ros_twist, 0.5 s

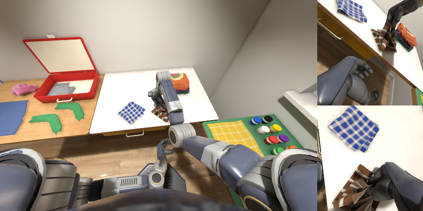R 533 -11 825, -31 -37 -88, 53 69 -48, 0, tips 13 41 124, 22 50 126, 1 50 126, -13 47 122, -28 49 110. L 286 -82 775, 49 -78 -39, -71 -61 34, 46, tips 15 -16 124, 21 -78 125, 4 -77 125, -13 -78 122, -27 -80 110. Base. Head 0 54. Camera 105 1 1431, 58 0 -81, 0 -100 0

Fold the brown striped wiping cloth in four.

right_twist: {linear: {x: 0.014, y: 0.017, z: -0.030}, angular: {x: -0.04, y: 0.03, z: 0.00}}
right_gripper: {position: 0.000}
right_thumb: {thumb_x: 0.000, thumb_y: 0.000, thumb_z: 0.000}
right_index: {index_x: 0.000, index_y: 0.000, index_z: 0.000}
right_middle: {middle_x: 0.000, middle_y: 0.000, middle_z: 0.000}
right_ring: {ring_x: 0.000, ring_y: 0.000, ring_z: 0.000}
right_little: {little_x: 0.000, little_y: 0.000, little_z: 0.000}
left_twist: {linear: {x: 0.000, y: 0.000, z: 0.000}, angular: {x: 0.00, y: 0.00, z: 0.00}}
left_gripper: {position: 0.046}
left_thumb: {thumb_x: 0.000, thumb_y: 0.000, thumb_z: 0.000}
left_index: {index_x: 0.000, index_y: 0.000, index_z: 0.000}
left_middle: {middle_x: 0.000, middle_y: 0.000, middle_z: 0.000}
left_ring: {ring_x: 0.000, ring_y: 0.000, ring_z: 0.000}
left_little: {little_x: 0.000, little_y: 0.000, little_z: 0.000}
cmd_vel: {linear: {x: 0.000, y: 0.000}, angular: {z: 0.000}}
head: {pan: 0.00, tilt: 0.00}
